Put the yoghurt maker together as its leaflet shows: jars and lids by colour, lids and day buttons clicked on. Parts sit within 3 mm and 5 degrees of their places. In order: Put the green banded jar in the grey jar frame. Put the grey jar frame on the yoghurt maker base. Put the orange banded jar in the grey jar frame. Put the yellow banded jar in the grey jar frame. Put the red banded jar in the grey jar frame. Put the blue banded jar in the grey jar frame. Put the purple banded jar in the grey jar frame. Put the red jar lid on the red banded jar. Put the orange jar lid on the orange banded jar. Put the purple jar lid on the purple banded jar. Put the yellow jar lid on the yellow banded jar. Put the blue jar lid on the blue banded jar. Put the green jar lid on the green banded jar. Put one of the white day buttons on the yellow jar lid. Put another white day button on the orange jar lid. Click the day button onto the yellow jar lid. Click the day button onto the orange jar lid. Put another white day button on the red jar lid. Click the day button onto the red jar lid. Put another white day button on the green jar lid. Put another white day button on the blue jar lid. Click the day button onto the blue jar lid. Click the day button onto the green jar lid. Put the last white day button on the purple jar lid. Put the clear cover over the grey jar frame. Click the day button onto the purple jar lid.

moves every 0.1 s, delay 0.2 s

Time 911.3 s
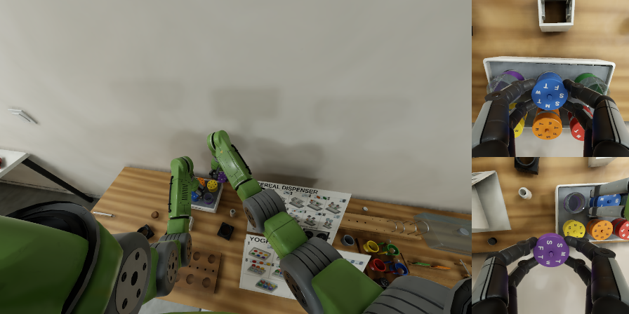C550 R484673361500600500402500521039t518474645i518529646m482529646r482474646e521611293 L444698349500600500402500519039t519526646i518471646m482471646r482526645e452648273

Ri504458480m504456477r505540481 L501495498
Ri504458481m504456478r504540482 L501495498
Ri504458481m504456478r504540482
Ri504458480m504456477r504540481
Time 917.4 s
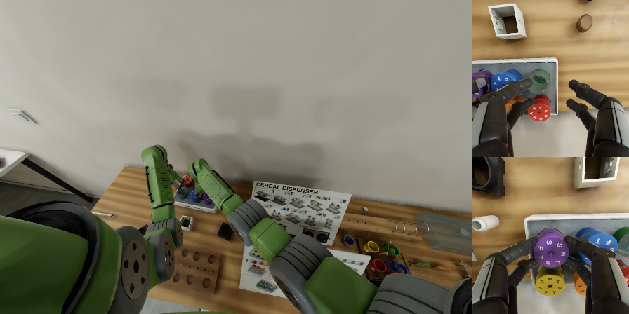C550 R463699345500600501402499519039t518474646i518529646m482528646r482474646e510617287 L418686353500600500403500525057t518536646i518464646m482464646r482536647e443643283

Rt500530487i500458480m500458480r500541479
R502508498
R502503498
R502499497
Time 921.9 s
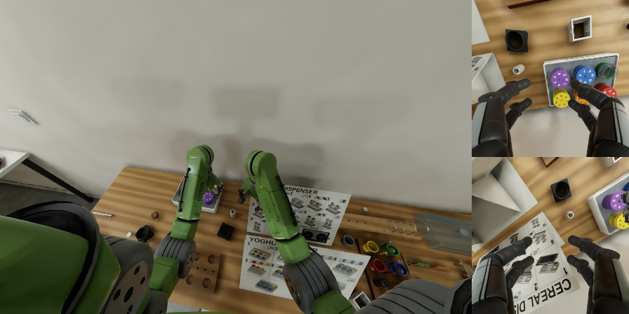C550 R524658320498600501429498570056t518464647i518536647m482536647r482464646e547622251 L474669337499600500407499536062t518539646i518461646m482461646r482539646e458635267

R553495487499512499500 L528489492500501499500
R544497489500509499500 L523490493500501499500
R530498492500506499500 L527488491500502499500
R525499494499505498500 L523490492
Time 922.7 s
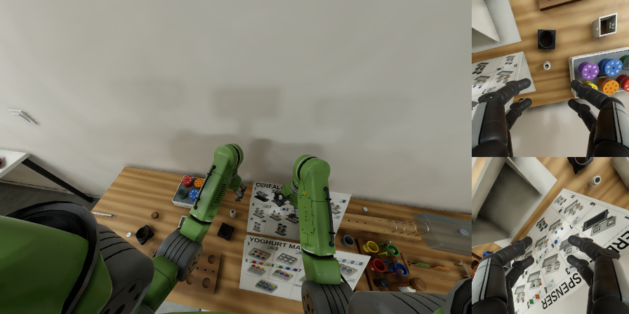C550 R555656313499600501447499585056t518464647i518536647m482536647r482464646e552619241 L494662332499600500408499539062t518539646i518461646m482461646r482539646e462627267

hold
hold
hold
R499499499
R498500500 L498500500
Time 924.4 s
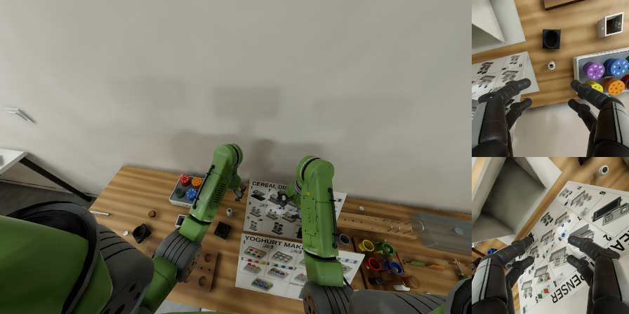C550 R557656313501600501448500585056t518464647i518536647m482536647r482464646e553619240 L495662332500600500408500539062t518539646i518461646m482461646r482539646e464626267

B493459500
B493454500
B492450500
B491446500
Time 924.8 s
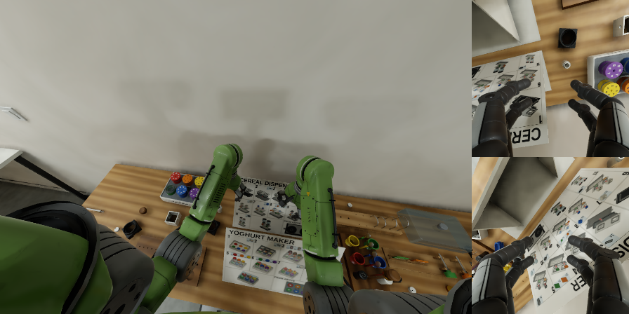C550 R556656313500600500448500585056t518464647i518536647m482536647r482464646e550619241 L494662332500600500408500539062t518539646i518461646m482461646r482539646e461626268

B490443500
B490440500
B489437500
B489434500
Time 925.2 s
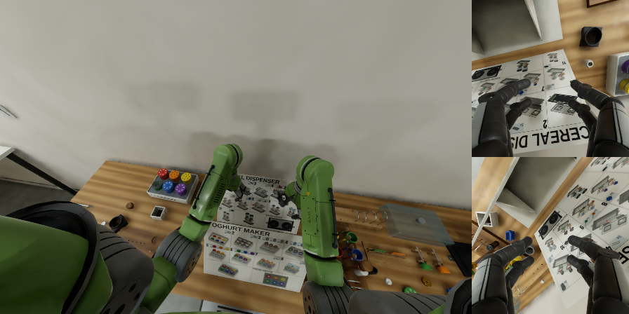C550 R556656313500600501448500585056t518464647i518536647m482536647r482464646e552619240 L494662332500600500408500539062t518539646i518461646m482461646r482539646e463626267

B489433500
B489432499
B488431499
B488430500
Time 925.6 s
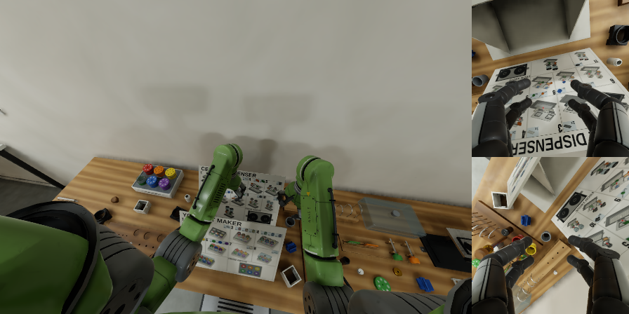C550 R556656314500600501448500585056t518464647i518536647m482536647r482464646e552619241 L494662332500600500408500539062t518539646i518461646m482461646r482539646e462626267

B488430500
B489431500
B489432500
B489434500
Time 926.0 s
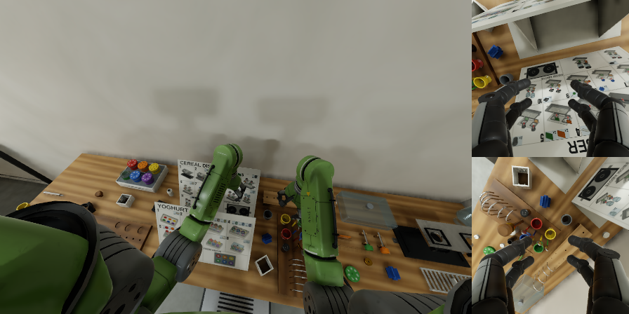C550 R556656314500600501448500585056t518464647i518536647m482536647r482464646e548619242 L494662332500600500408500539062t518539646i518461646m482461646r482539646e459626268

B489435500
B490439500
B490441500
B491445500
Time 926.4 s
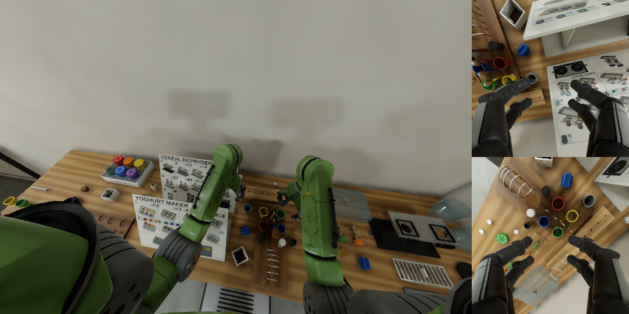C550 R556656314500600501448500585056t518464647i518536647m482536647r482464646e551619241 L494662332500600500408499539062t518539646i518461646m482461646r482539646e462626267

B492448500
B492453500
B493457500
B493462500
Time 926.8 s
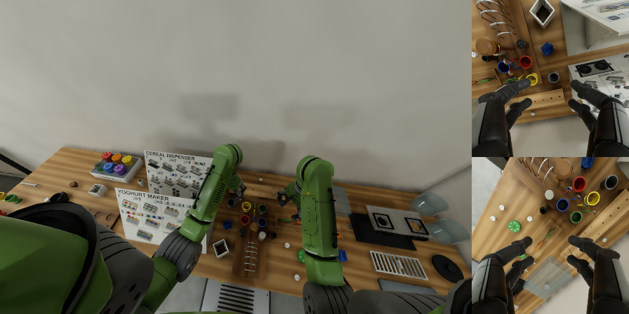C550 R556656314500600501448499585056t518464647i518536647m482536647r482464646e551619241 L494662332499600500408499539062t518539646i518461646m482461646r482539646e462626267

B494467500
B495472500
B497478500
L498500500 B498484500
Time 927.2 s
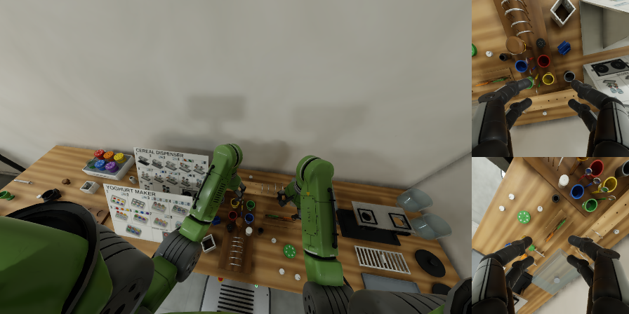C550 R556656314500600501448499585056t518464647i518536647m482536647r482464646e551619241 L494662332499600500408499539062t518539646i518461646m482461646r482539646e462626267

B498489500
hold
hold
hold
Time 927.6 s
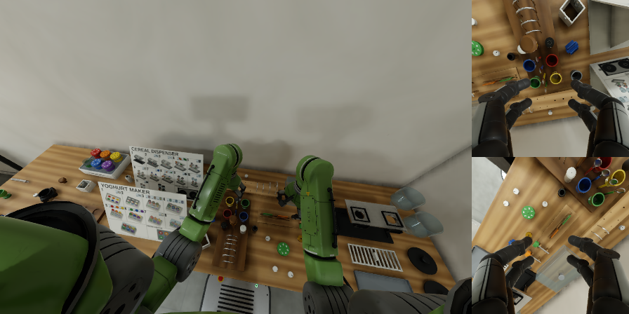C550 R556656314500600501448500585056t518464647i518536647m482536647r482464646e551619241 L494662332500600500408499539062t518539646i518461646m482461646r482539646e461627267

hold
hold
hold
R507503504500502500500t500502500i500498500m500498500r500501501 L508501493
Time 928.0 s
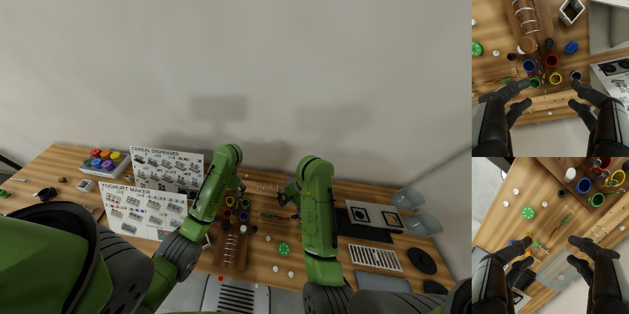C550 R556656314500600501448500585056t518464647i518536647m482536647r482464646e552619240 L494662332500600500408500539062t518539646i518461646m482461646r482539646e463627267

R514508510500504500500t500508500i500493500m500492500r500507501 L515503487e501499495
R523515514500506500500t500512500i500488500m500488500r500512501 L523507479500501500500e501497491
R530520514500508500500t500503499i500495499m500495499r500505499 L530510474e501497488
R537526509500510500500t500514496i500480494m500480494r500520494e507510510 L535511466500502500500e501499487
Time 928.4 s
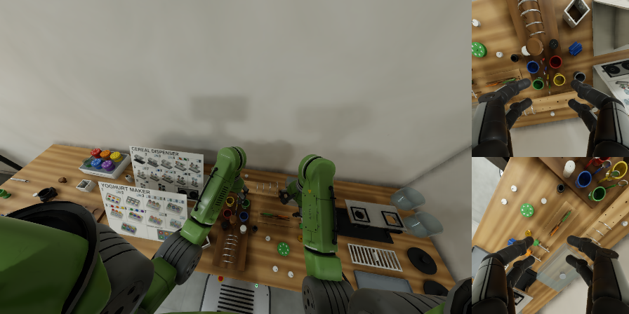C550 R561659317500600500452500588044t518471647i518531647m482530647r482469647e553621245 L500663328499600500408499539062t518539646i518461646m482461646r482539646e463626265

R543530501500511500500t500502500i500497500m500497500r500504500e504503503 L537510461e501503488
R545531492501512500500t500509498i500489497m500488497r500512497 L538511458500503499500
R545529485501512499500t500516494i500478492m500478491r500522491 L538514459500503499500
R546525480501512499500t500497501i500504501m500504501r500496501 L539519464499503499500
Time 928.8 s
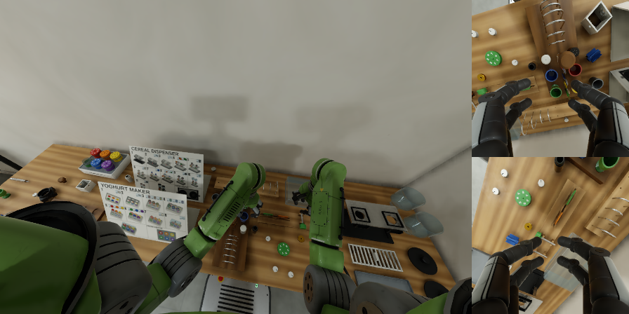C550 R578671319499600499466500594026t518479646i518520645m482520645r482480645e555624247 L515668313499600501409499542062t518539646i518461646m482461646r482539646e463627259

R547520476501511499500t500492503i500510504e505517494 L540525470499502499500e507508501
R546516472500511499500m500517506r500484506 L541530477499502499500
R545513469500511499500 L541533480500503499500
R542511465500512499500 L542532481500503499500
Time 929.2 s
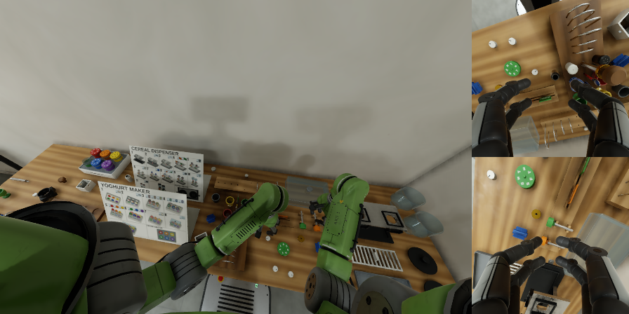C550 R598679310499600500482500598029t518477646i518522646m482521646r482479646e558629245 L531677300499600500411499545062t518539646i518461646m482461646r482539646e468630260

R538512460500512499500 L542532480500503499500
R531514455500511499500 L541532480500502498500
R524515455500511499500 L536531481500502498500
R515513464499508499500 L523521487
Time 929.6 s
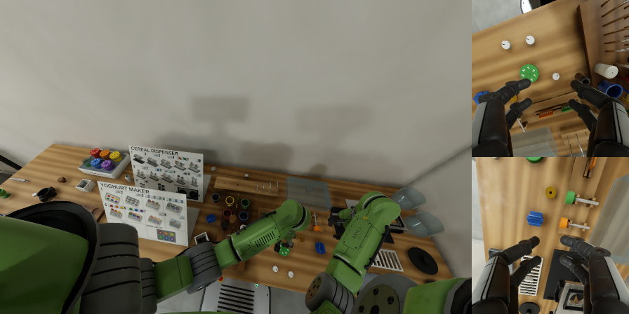C550 R612684297499600501496499600032t518476647i518524647m482524647r482477646e558631243 L547690293498600500412498548062t518539646i518461646m482461646r482539646e476633261

R508509475499505499500 L509509494500501498500
R505510476 L504507498
R505512472 L505512497500501499500
R503509479500501500500 L507523496
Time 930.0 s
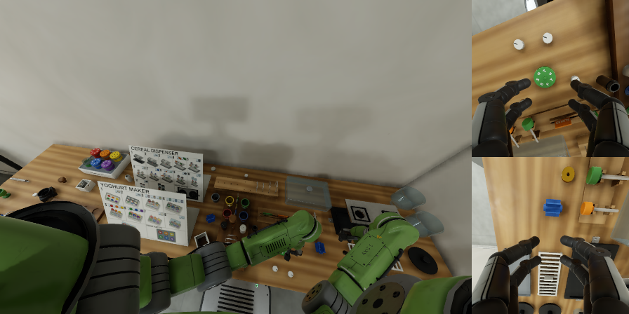C550 R619690282500600501507500600032t518476647i518524647m482524647r482477646e555633238 L556698289499600500413499549062t518539646i518461646m482461646r482539646e483635262

R501503491 L506530495500502499500
L504522497
L501508499
hold
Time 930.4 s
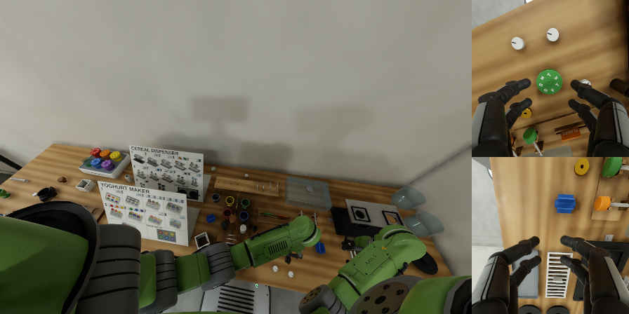C550 R620692277499600501508499600032t518476647i518524647m482524647r482477646e554634237 L558707287499600500414499551062t518539646i518461646m482461646r482539646e486636262

hold
hold
hold
hold
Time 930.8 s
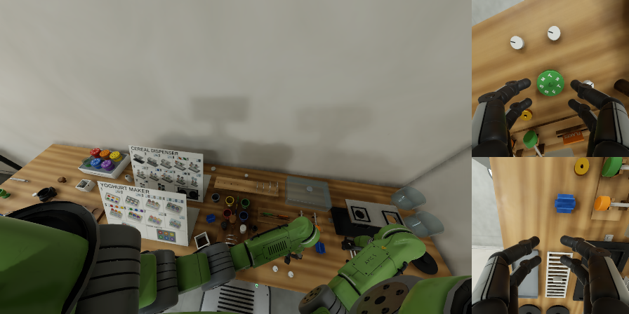C550 R620692277500600500507500600032t518476647i518524647m482524647r482477646e554634237 L559708287500600500414500551062t518539646i518461646m482461646r482539646e486637262

L498505499
L497511499
L497514499
L499514499
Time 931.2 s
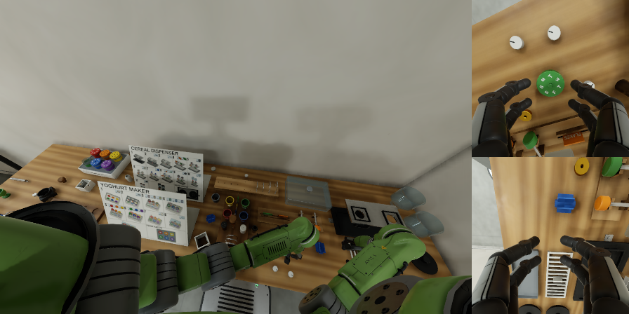C550 R620692277499600500507500600032t518476647i518524647m482524647r482477646e554634237 L558710287500600500414500551062t518539646i518461646m482461646r482539646e486637262

L499514499
L499513499
L498510499
L499506500
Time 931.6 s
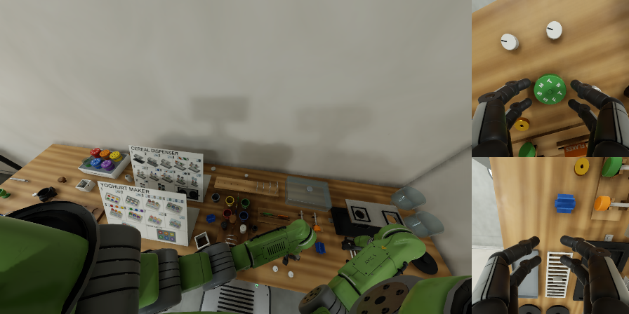C550 R620692277500600500507500600032t518476647i518524647m482524647r482477646e554634237 L558716287500600500414500551062t518539646i518461646m482461646r482539646e487638262

L499503500
L499502500
L499501499
hold
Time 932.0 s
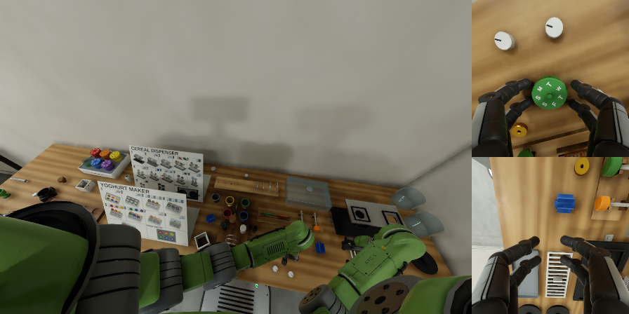C550 R620692277500600500507500600032t518476647i518524647m482524647r482477646e554634237 L558718287500600500414500551062t518539646i518461646m482461646r482539646e487638262

hold
hold
Li500500501r500499501
Lm500499501
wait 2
L499501499500499500500t500497500i500503500m500503500r500497500
L499500499t500495501i500505500m500505500r500495500
Li500505500
Lt500495500i500505500m500505500r500495500
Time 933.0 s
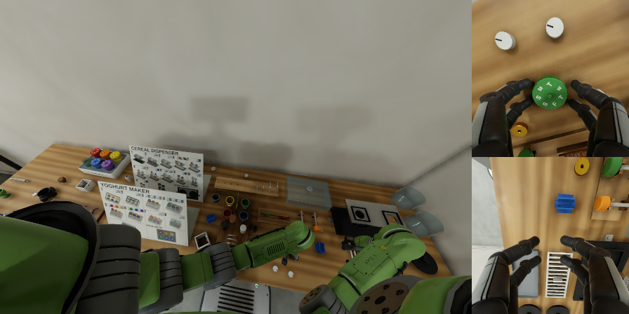C550 R620692277500600500507500600032t518476647i518524647m482524647r482477646e554634237 L558718287500600500414500551061t518539646i518462647m482461647r482539647e487638262

Lt500495500i500505500m500505500r500495500
Lt500494500i500506500m500505500r500495500
Lt500495500i500506500m500506500r500495500
Lt500495500i500506500m500506500r500495500
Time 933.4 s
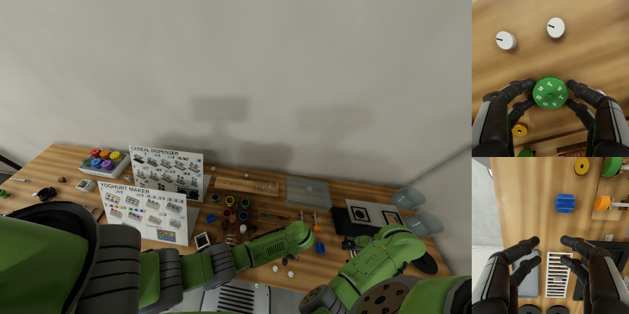C550 R620692277500600500507500600032t518476647i518524647m482524647r482477646e554634237 L558718287500600500414500551048t518531647i518468647m482467647r482534647e487638262

Lt500500499i500500499m500501500r500494500
Lr500494500
Lt500487496i500518495m500518495r500483495
L499500500t500474492i500535487m500535487r500468488
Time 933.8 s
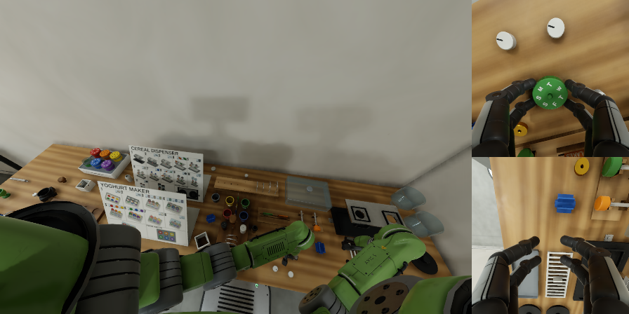C550 R620692277500600500507500600032t518476647i518524647m482524647r482477646e554634237 L558718287500600500414500551045t518530647i518469647m482469647r482530647e487638262

L499496500t500466486i500547478m500547477r500457478
L499490500t500468486i500545478m500545478
L497482502
L493477504500499500500r500458479
